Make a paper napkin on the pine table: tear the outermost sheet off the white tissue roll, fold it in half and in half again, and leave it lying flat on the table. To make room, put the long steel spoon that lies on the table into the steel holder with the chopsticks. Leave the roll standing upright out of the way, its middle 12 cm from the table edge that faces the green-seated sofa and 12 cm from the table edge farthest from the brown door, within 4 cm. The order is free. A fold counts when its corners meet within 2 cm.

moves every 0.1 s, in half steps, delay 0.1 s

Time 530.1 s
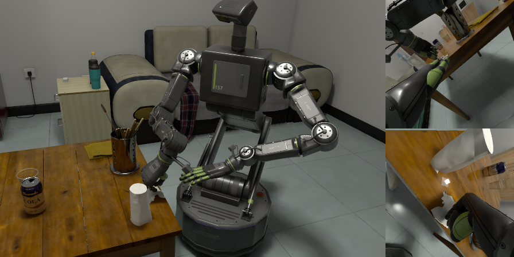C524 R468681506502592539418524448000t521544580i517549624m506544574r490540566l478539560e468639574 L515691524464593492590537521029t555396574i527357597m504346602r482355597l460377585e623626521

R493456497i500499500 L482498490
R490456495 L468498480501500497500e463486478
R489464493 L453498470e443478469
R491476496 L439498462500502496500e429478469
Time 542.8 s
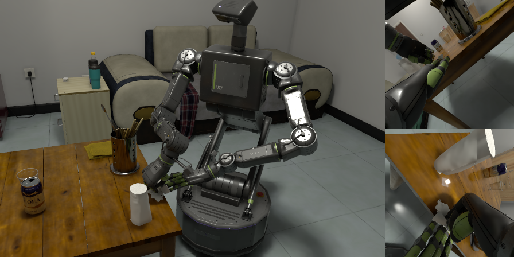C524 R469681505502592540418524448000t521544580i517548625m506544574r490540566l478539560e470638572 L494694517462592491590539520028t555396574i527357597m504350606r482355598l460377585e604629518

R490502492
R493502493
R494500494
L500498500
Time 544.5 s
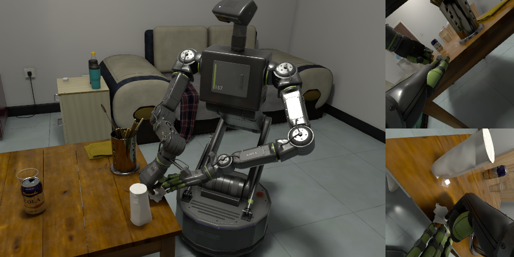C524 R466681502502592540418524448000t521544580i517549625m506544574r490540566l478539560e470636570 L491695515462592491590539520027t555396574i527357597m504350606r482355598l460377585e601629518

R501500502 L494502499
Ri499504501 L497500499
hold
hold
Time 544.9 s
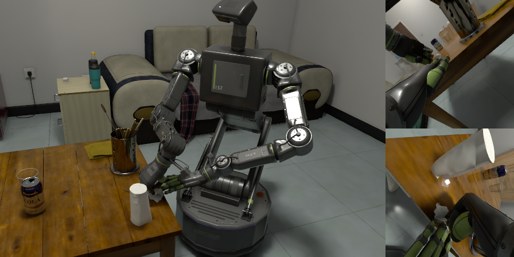C524 R466681502502592540418524448000t521544580i517549625m506544574r490540566l478539560e470636570 L490695515462592491590539520027t555396574i527357597m504350606r482355598l460377585e600629518

Ri499503501
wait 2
L498500501500502500500
L497504499
Ri500502500 L499504498
R498498501 L500504500
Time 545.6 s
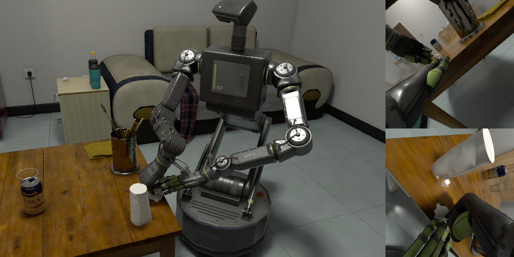C524 R466681502502592540418524448000t521544580i517549625m506544574r490540566l478539560e470636570 L490696514462592492590539519027t555396574i527357597m504350606r482355598l460377585e599629518

R497494499i500501500
R492488495 L498500501
R489478493i500498500 L497498499
R488470491i500496499
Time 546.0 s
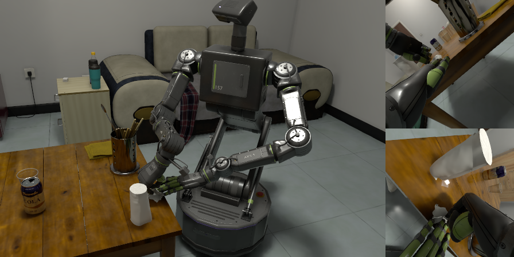C524 R465680501502592540418524448000t521544580i517551625m506544574r490540566l478539560e469635570 L490697514462592492590539519027t555396574i527357597m504350606r482355598l460377585e599630518

R485464491i500497499
R485464491i500499500
R488470491
R492478495
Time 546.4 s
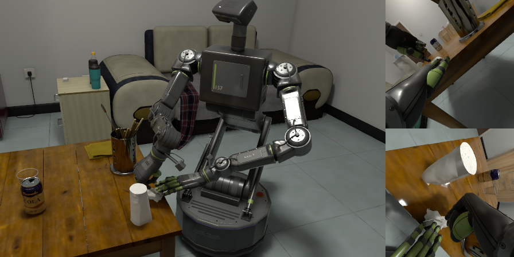C524 R462673499502592540418524448000t521544580i517548624m506544574r490540566l478539560e468632568 L490697514462592492590539519027t555396574i527357597m504350606r482355598l460377585e599630518

hold
hold
hold
R497500511
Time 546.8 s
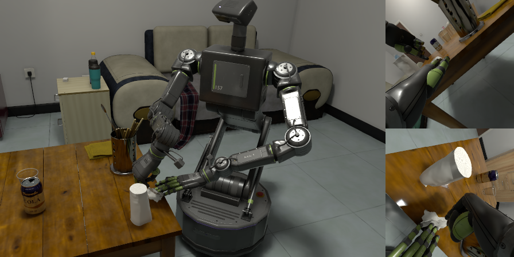C524 R461671498502592540418524448000t521544580i517548625m506544574r490540566l478539560e468630567 L490697514462592492590539519028t555396574i527357597m504350606r482355598l460377585e599630518

R496502524
R496506535
R496510540
R499514533
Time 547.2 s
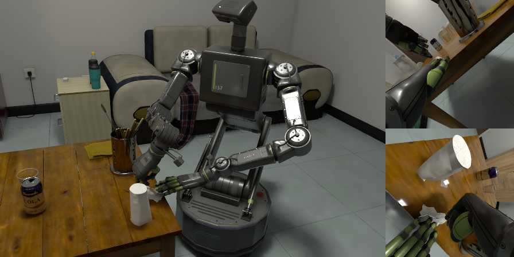C524 R461673504502592539418524448000t521544580i517548625m506544574r490540566l478539560e465634571 L490697514462592492590539519028t555396574i527357597m504350606r482355598l460377585e599630518

R501520521 L500500500
R502522511
R503520505
R503516501
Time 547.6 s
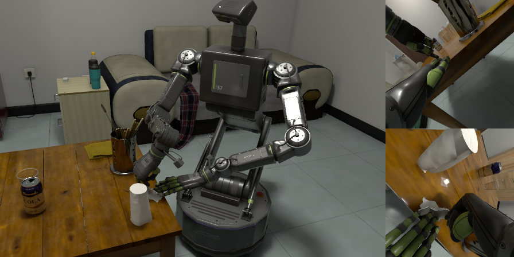C524 R461677508502592540418524448000t521544580i517548625m506544574r490540566l478539560e464638575 L490697514462592492590539519028t555396574i527357597m504350606r482355598l460377585e599630518

R500514500 L501500502
R500510500
R500506500
R500502500 Lm500501500
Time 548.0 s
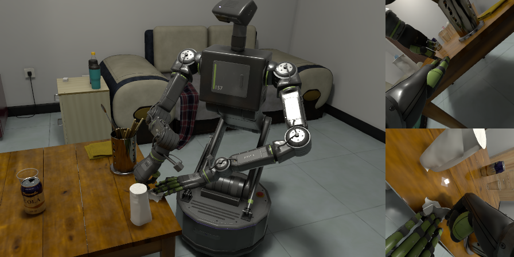C524 R461680507502592540418524448000t521544580i517548625m506544574r490540566l478539560e465639576 L490697514462592492590539519028t555396574i527357597m504350606r482355598l460377585e599630519

Lm500497496
Lm500496495
Lm500495493
Lm500500499
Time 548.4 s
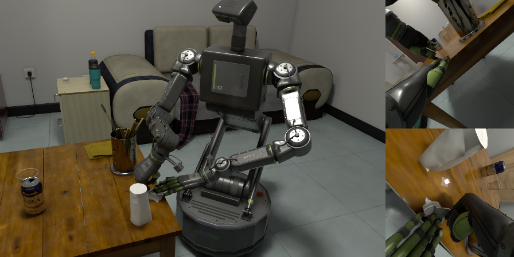C524 R461681507502592540418524448000t521544580i517548625m506544574r490540566l478539560e465639576 L490697514462592492590539519028t555396574i527357597m504349605r482355598l460377585e599630519

hold
R499500503 L498500501m500501500
R499504503 Lm500496494
R500504500 L501504502m500495493
R500504500 Lm500495492
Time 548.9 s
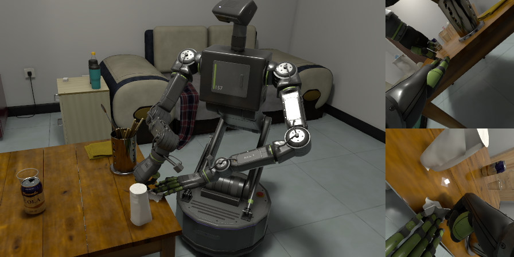C524 R461681508502592540418524448000t521544580i517548625m506544574r490540566l478539560e465639576 L489698514461592492590539519028t555396574i527357597m504349606r482355598l460377585e599631519

Lm500499497
R501504502 L500500500m500499498
Lm500500499
L501502502
